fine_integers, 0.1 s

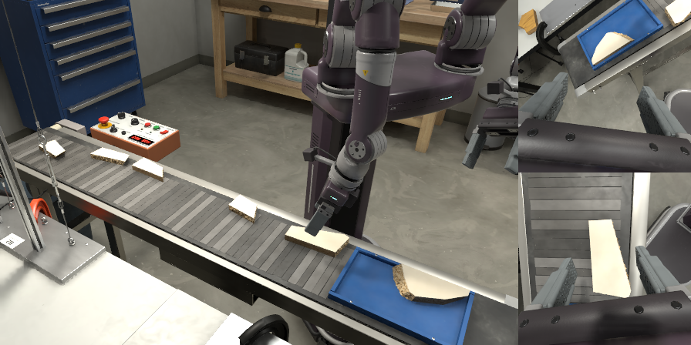R 258 -355 78, -26 -25 -93, -72 69 1, 80. L 400 -37 229, 34 -60 -72, -90 0 -43, 94. Base. Camera 897 -781 703, -76 33 -55, 40 92 1
25773,-35476,7817,10932,-25677,1903,8009,39977,-3711,22913,18130,-21187,11028,9400,0,0,0

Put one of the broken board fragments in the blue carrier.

25770,-35488,6777,10934,-25677,1907,8009,40002,-3723,22899,18130,-21189,11029,9400,3,2,0
